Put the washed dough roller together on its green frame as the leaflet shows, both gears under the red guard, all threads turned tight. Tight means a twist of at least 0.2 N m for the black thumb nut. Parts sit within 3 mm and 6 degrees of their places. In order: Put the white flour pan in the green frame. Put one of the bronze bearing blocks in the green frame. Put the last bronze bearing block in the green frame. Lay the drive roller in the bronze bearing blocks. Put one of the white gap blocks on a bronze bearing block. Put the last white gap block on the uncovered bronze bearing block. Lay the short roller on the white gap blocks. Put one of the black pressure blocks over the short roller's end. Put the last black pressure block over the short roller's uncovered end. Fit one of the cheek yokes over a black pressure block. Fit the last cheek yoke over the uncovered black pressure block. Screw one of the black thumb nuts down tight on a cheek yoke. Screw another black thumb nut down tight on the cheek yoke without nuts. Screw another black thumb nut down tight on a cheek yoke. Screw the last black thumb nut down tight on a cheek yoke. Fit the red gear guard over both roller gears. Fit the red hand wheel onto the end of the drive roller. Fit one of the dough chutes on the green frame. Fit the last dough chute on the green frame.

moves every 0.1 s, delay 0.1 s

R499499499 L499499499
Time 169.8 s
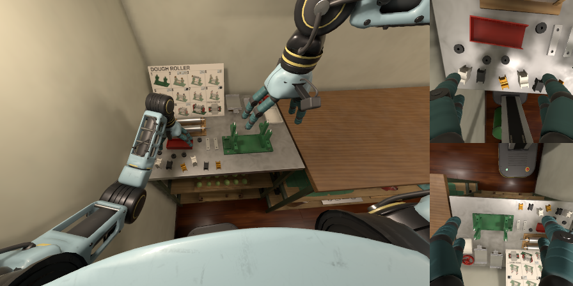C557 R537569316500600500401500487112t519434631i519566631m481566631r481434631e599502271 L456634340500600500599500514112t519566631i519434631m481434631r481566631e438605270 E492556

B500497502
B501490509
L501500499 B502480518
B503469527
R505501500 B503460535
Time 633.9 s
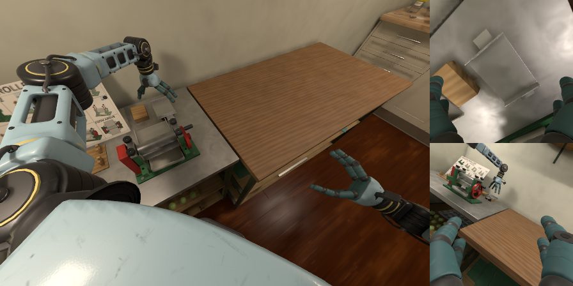C556 R588607295421501561554455571112t518435631i519565631m481565631r481435631e624557203 L430616394500600500598500478112t519584620i519416620m481415620r481584620e415550319 E523556

L500508498501547500500
L500507498501544500500
L499506497500540500500
L499504498500532500500
L500503498500523500500
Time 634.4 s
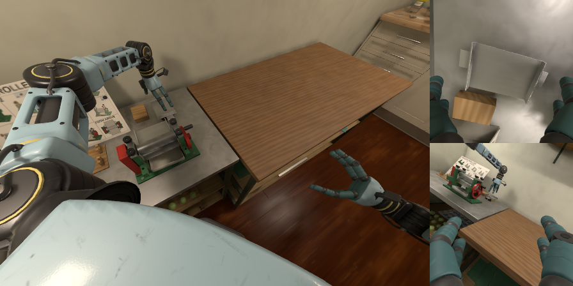C556 R588607295421501561554455571112t518435631i519565631m481565631r481435631e624557203 L430619394500600500570500429112t519584620i519416620m481415620r481584620e415551320 E523556

L500502498500514500500
hold
hold
hold
hold
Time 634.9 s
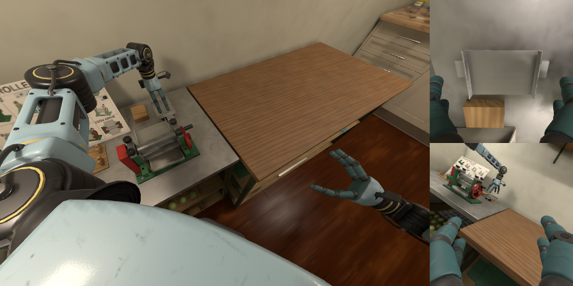C556 R588607295421501561554455571112t518435631i519565631m481565631r481435631e624557203 L430621394500600500549500413112t519584620i519416620m481415620r481584620e415552320 E523556

L500509498
L500519498500499500500
L500525498
L500524498
L500517498
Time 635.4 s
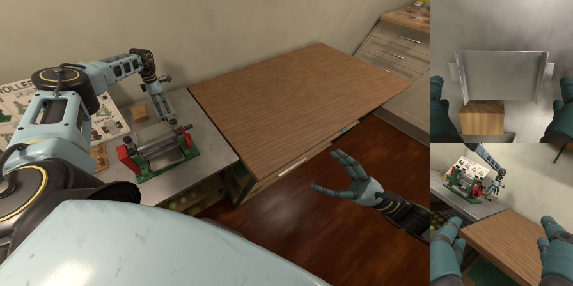C556 R588607295421501561554455571112t518435631i519565631m481565631r481435631e624557203 L430626393500600500549500413112t519584620i519416620m481415620r481584620e416554320 E523556

hold
hold
hold
hold
Lt500488507i500511507m500512507r500489507
Lr500488507
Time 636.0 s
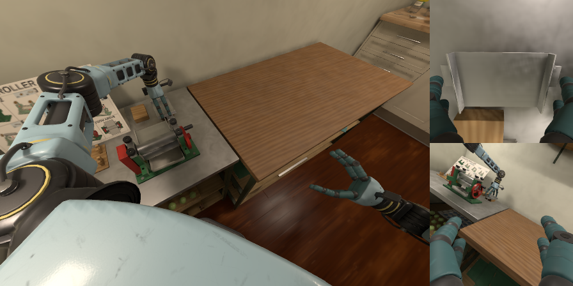C556 R588607295421501561554455571112t518435631i519565631m481565631r481435631e624557203 L430630393500600500549500413112t519584620i519416620m481416620r481584620e416556320 E523556

Lt500489507i500510507m500511507
Lt500492505i500506504m500509506r500491506
Lt500492503i500515506m500513505r500485506
Lt500478506i500538508m500536508r500464508
Lt500464506i500560505m500558505r500442504
Lt500463506i500560503m500558504r500441503
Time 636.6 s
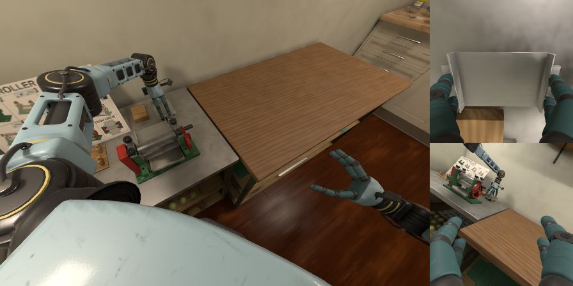C556 R588607295421501561554455571112t518435631i519565631m481565631r481435631e624557203 L430629393500600500549500413112t519572627i519427627m481427627r481572628e416556320 E523556

hold
Lm500558504
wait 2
L500490499e499493499
L501479497e495486498
L504465489e484481492
L509455479
L513448471
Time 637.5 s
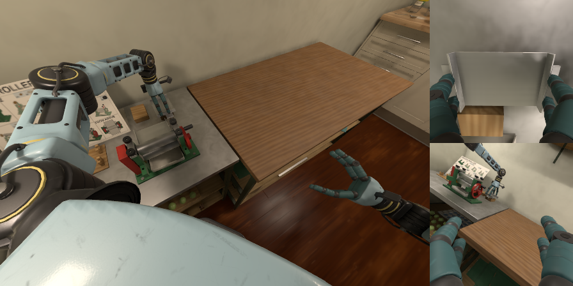C557 R588607295421501561554455571112t518435631i519565631m481565631r481435631e624557202 L431624392500600500549500413112t519570627i519428627m481428627r481571628e415552319 E523556

L516445466
L518445463
L518445461
L519446460
L519446460
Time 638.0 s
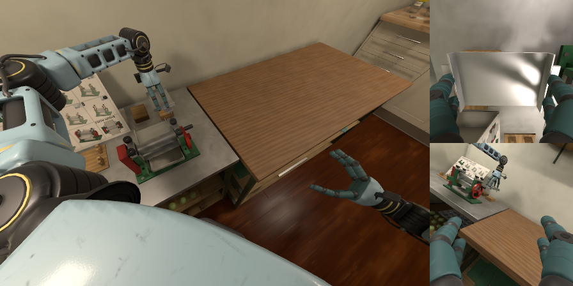C556 R589607295421501561554455571112t518435631i519565631m481565631r481435631e624557203 L437604381500600501549501413112t519570627i519428627m481428627r481571628e403546311 E523556

L518449461
L517454464
L513463470
L511472478
L506483486t500464506i500560503m500557504r500443503
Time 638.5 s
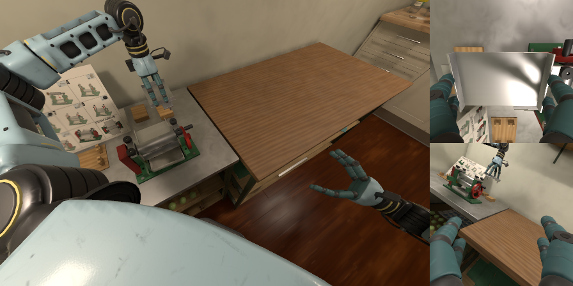C556 R589607295421501561554455571112t518435631i519565631m481565631r481435631e624557203 L444585366500600501549501413112t519570627i519428627m481428627r481571628e398543306 E523556

hold
hold
L500498498
hold
hold
B496500503
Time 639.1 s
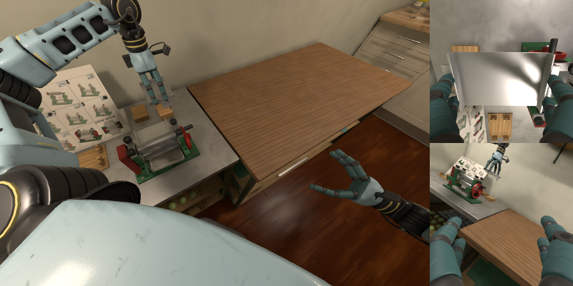C556 R589607295421501561554455571112t518435631i519565631m481565631r481435631e624557203 L445581363500600500549500413112t519570627i519428627m481428627r481571628e397542305 E523556

B484500511
B468499522
B454499531
B449498535
B451498533
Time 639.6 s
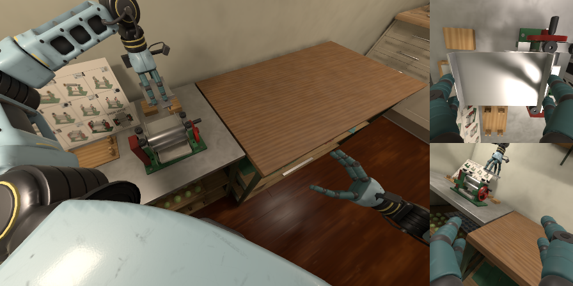C557 R588608293421501561554456571112t518435631i519565631m481565631r481435631e622557199 L445582362500600499549499413112t519570627i519428627m481428627r481571628e393542298 E523556

B461499527
B476500517
Lt500463506r500444503
hold
hold
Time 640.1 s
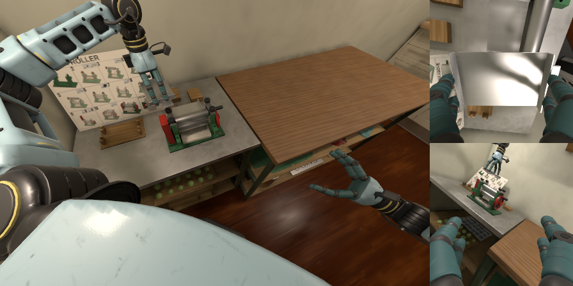C556 R589607296421501561554455571112t518435631i519565631m481565631r481435631e625558205 L446581364500600500549500413112t519570627i519428627m481428627r481571628e398542307 E523556

hold
hold
L499487495
L502479497500498500500
L508477494500492500500
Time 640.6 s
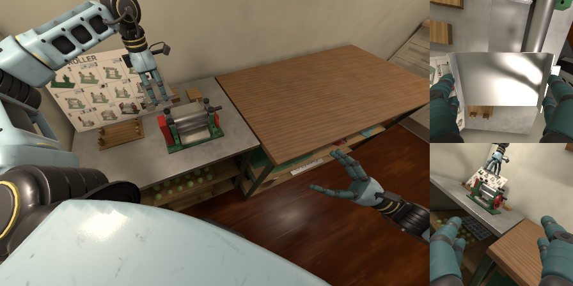C556 R588607295421501561554455571112t518435631i519565631m481565631r481435631e624557203 L445581363500600500549500413112t519570627i519428627m481428627r481571628e397542305 E523556

L515481488500485500500
L523490478500476500500t500466507i500556505m500552506r500449505
L530498471500469500500t500473507i500545507m500541507r500460507
L536504466500462500500t500470506i500550506m500546506r500456506
L540508463500458500500t500464506i500558504m500555505r500447504
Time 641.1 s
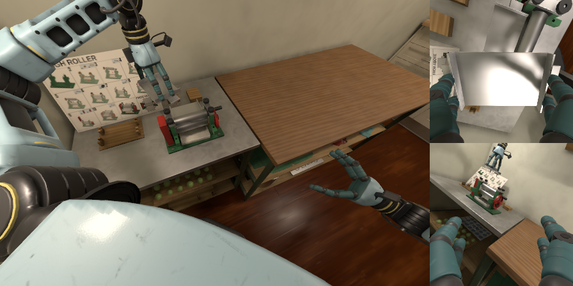C556 R588607295421501561554455571112t518435631i519565631m481565631r481435631e624557203 L450575359500600500564500423112t519570627i519428627m481428627r481571628e399540306 E523556

R500500500 L542510461500456500500t500463506i500560503m500556504r500445504
L543510460500455500500t500462506e510492508
L543510460500455499500
L542510460499455499500
L539513463499458499500
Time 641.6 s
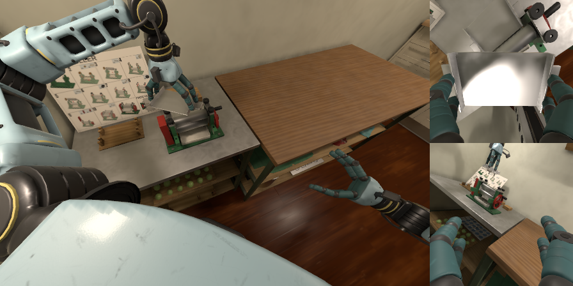C556 R588607295421501561554455571112t518435631i519565631m481565631r481435631e624557203 L468578343499600501597501477112t519570627i519428627m481428627r481571628e402539309 E523556

L535518466499462499500
L530532471500468499500
L524546477500474499500
L516554486500481499500
L508553495499488499500e507512507
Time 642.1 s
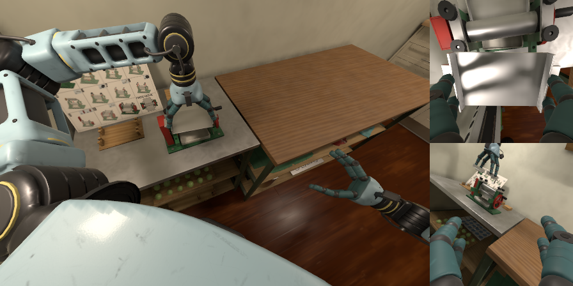C556 R588607295421501561554455571112t518435631i519565631m481565631r481435631e624557203 L481586332499600501597501524112t519570627i519428627m481428627r481571628e408538314 E523556

L500543505499493499500
L495530512
L492519516
L492513517501500500500
L494508512
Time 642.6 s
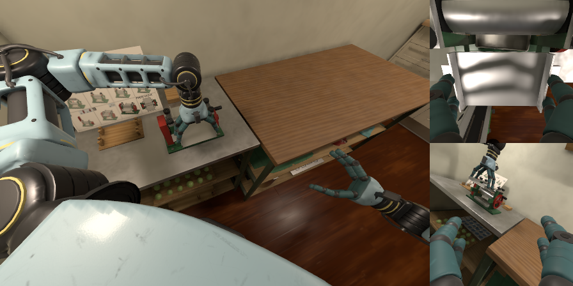C556 R588607295421501561554455571112t518435631i519565631m481565631r481435631e624557203 L483604333500600499593500538112t519570627i519428627m481428627r481571628e409542315 E523556

hold
hold
L499499500
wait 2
L499499500
L500500503
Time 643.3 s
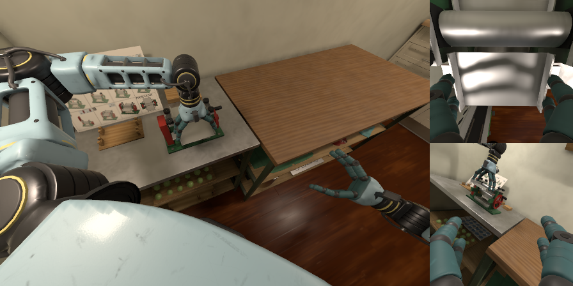C556 R588607295421501561554455571112t518435631i519565631m481565631r481435631e624557203 L482606336499600500593501538112t519570627i519428627m481428627r481571628e409543315 E523556

L500501504
L500503504
L499504502
L499505500500500499500
L499505499
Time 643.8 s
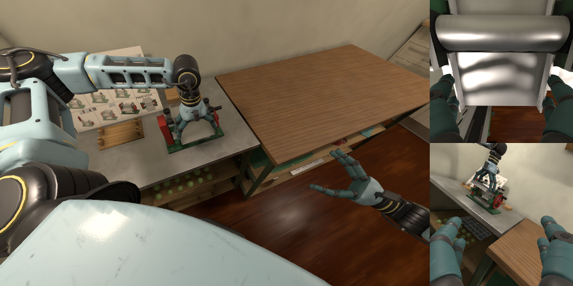C556 R588607295421501561554455571112t518435631i519565631m481565631r481435631e624557203 L482607337499600500593501538112t519570627i519428627m481428627r481571628e409543316 E523556

L499505499
L499505499500500500500
hold
hold
hold
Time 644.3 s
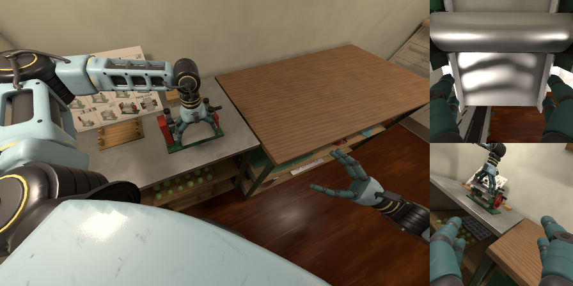C556 R588607295421501561554455571112t518435631i519565631m481565631r481435631e624557203 L482609337500600500593500538112t519570627i519428627m481428627r481571628e409544316 E523556

hold
hold
Lt500461506i500561503r500446504
hold
L498500500
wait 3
L499503500
L499506500
L499506500
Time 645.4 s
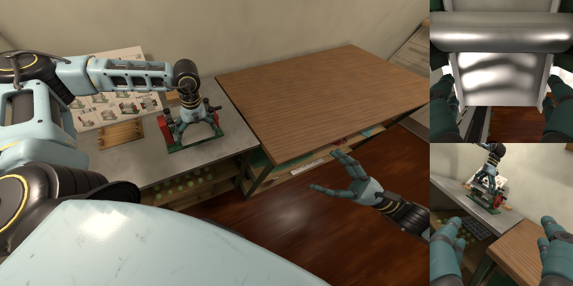C556 R588607295421501561554455571112t518435631i519565631m481565631r481435631e624557203 L482610338500600500593500538112t519570627i519428627m481428627r481571628e409544316 E523556

Lt500464506i500556504m500551505r500451505
Lt500471507i500546507m500540507r500462507
Lt500468507i500550506m500545507r500458506
Lt500462506i500559504m500553505r500449505
Lt500461506i500560503m500555504r500447504
L498500499i500561503
L498501499t500460506
L498502500
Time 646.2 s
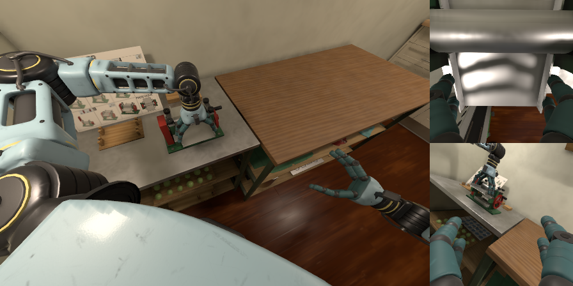C556 R588607295421501561554455571112t518435631i519565631m481565631r481435631e624557203 L482611338500600500593500538112t519570627i519428627m481428627r481571628e409544316 E523556

L499503500
L499504500
L499504500
L499504500
hold
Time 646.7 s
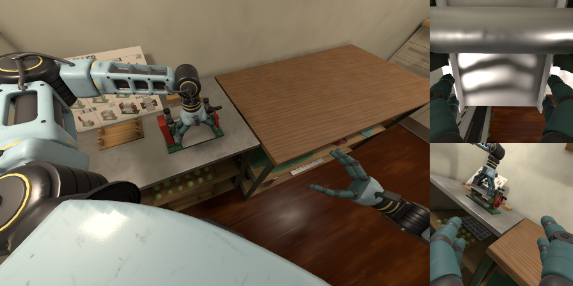C556 R588607295421501561554455571112t518435631i519565631m481565631r481435631e624557203 L482613338500600500593500538112t519570627i519428627m481428627r481571628e409545316 E523556

L499499500
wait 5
L499500500t500466506i500552505m500547506r500455506
Lt500486504i500521506m500519506r500482505
Lt500501500i500499500m500499500r500501500
Lt500503498i500497498m500497498r500503498
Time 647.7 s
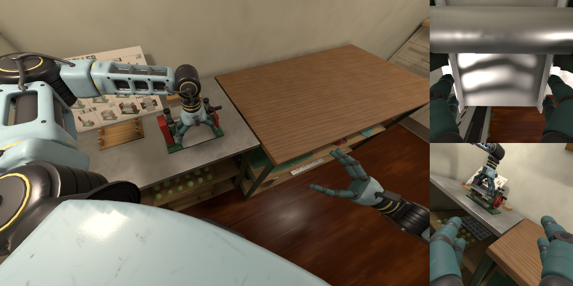C556 R588607295421501561554455571112t518435631i519565631m481565631r481435631e624557203 L482613338500600500593500538112t519571627i519427627m481427627r481571627e409545316 E523556

Lt500505497i500496497m500496497r500504497
Lt500509495i500492494m500493495r500509494
Lm500493496
Li500495497
Lt500502499
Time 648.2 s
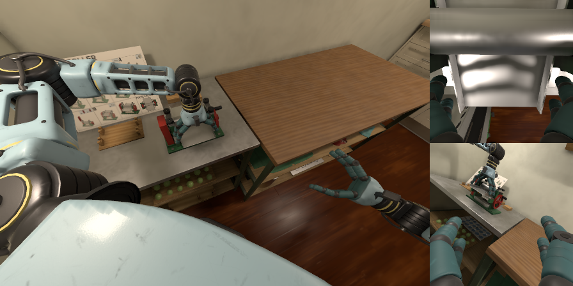C556 R588607295421501561554455571112t518435631i519565631m481565631r481435631e624557203 L482613338500600500593500538112t519581622i519419621m481419622r481580622e409545316 E523556

Lm500499499
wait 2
L499489499t500501500
L499477499r500501500
L501463498
L504456496
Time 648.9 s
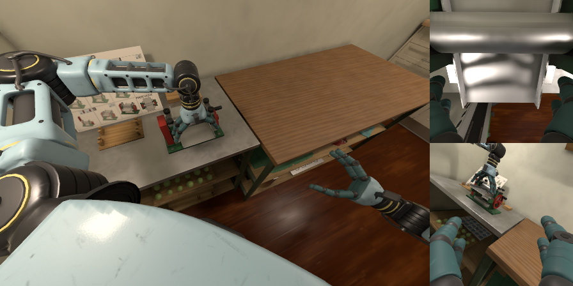C556 R588607295421501561554455571112t518435631i519565631m481565631r481435631e624557203 L482609338500600500593500538112t519583621i519418621m481418621r481582621e409544316 E523556

L514458490
L525466484
L540476475
L552484468e544482519
L560489462
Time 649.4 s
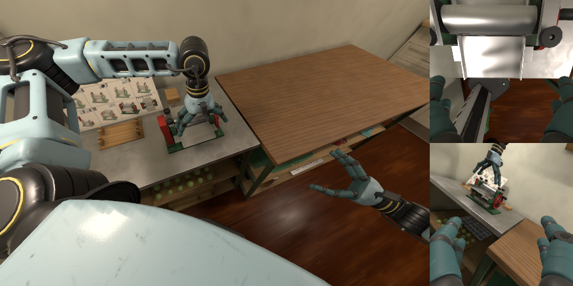C556 R589607295421501561554455571112t518435631i519565631m481565631r481435631e624557203 L489596334500600500593500538112t519583621i519418621m481418621r481583621e414539318 E523556

L564491460
L565492458
L565492459
L560493462
L552494466
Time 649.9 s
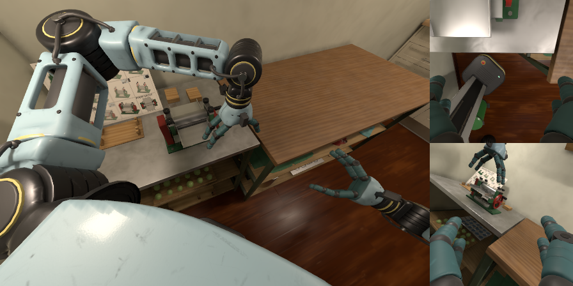C556 R588607295421501561554455571112t518435631i519565631m481565631r481435631e624557203 L516591317499600500593501538112t519583621i519418621m481418621r481583621e438533325 E523556

L541495473e544492497
L529496480
L517497488
hold
hold
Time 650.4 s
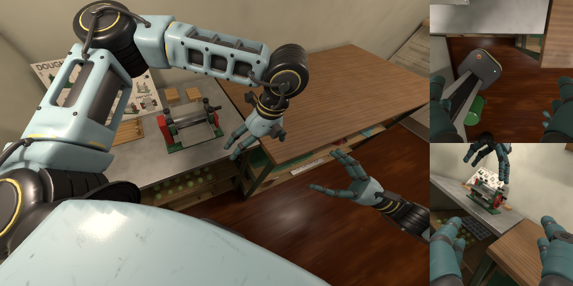C556 R588607295421501561554455571112t518435631i519565631m481565631r481435631e623557203 L530590309499600500593501538112t519583621i519418621m481418621r481583621e455530324 E523556

L500500499
L499500499
hold
hold
hold
